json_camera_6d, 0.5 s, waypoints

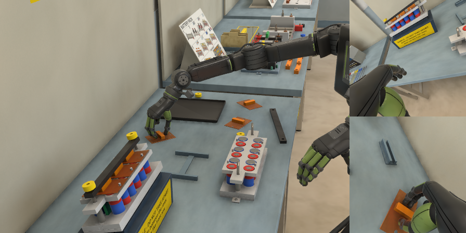R -55 64 1853, 4 91 40, -89 21 -40, 28, tips 15 25 124, 24 68 125, 7 69 126, -10 40 66, -22 39 60. L 367 141 1184, 5 91 41, 99 -10 10, 96, tips 15 16 120, 21 -110 122, 4 -110 123, -12 -111 120, -28 -108 100. Base. Camera 822, -4 -91 -40
{"right": {"position": [-0.055, 0.064, 1.853], "rotation": [0.449, 0.344, -0.825, -0.893, 0.214, -0.396], "gripper": 0.028, "thumb": [0.015, 0.025, 0.124], "index": [0.024, 0.068, 0.125], "middle": [0.007, 0.069, 0.126], "ring": [-0.010, 0.040, 0.066], "little": [-0.022, 0.039, 0.060]}, "left": {"position": [0.367, 0.141, 1.184], "rotation": [-0.133, -0.397, 0.908, 0.990, -0.098, 0.102], "gripper": 0.096, "thumb": [0.015, 0.016, 0.120], "index": [0.021, -0.110, 0.122], "middle": [0.004, -0.110, 0.123], "ring": [-0.012, -0.111, 0.120], "little": [-0.028, -0.108, 0.100]}, "base": [0.000, 0.000, 0.000]}

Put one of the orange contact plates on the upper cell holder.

{"right": {"position": [-0.055, 0.064, 1.852], "rotation": [0.441, 0.347, -0.827, -0.896, 0.215, -0.388], "gripper": 0.015, "thumb": [0.015, 0.033, 0.125], "index": [0.024, 0.062, 0.125], "middle": [0.007, 0.060, 0.126], "ring": [-0.010, 0.041, 0.065], "little": [-0.021, 0.039, 0.059]}, "left": {"position": [0.367, 0.140, 1.184], "rotation": [-0.133, -0.397, 0.908, 0.990, -0.098, 0.103], "gripper": 0.096, "thumb": [0.015, 0.016, 0.120], "index": [0.021, -0.110, 0.122], "middle": [0.004, -0.110, 0.123], "ring": [-0.012, -0.111, 0.120], "little": [-0.028, -0.109, 0.099]}, "base": [0.001, 0.000, 0.000]}
